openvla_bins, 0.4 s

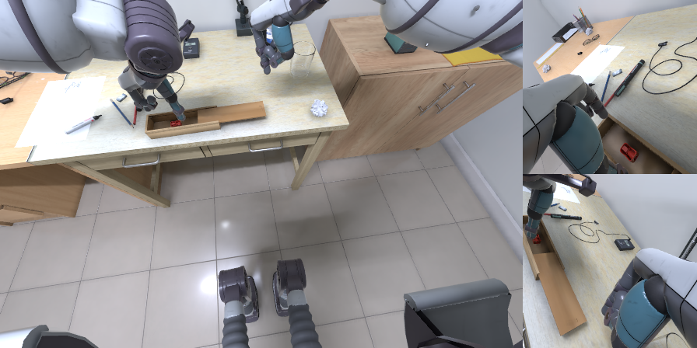R 20 -281 458, 0 41 91, -74 -62 28, 0, tips 30 54 100, 26 60 154, 8 54 93. L -284 -184 502, -2 40 92, 96 27 -9, 58, tips 21 -4 153, 21 -112 154, 8 -55 93. Camera 458, 0 -41 -91

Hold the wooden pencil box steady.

133 141 145 128 112 93 0 128 128 128 128 128 128 128 128 128 118 129 127 126 150 179 126 128 128 128 128 128 128 128 128 128
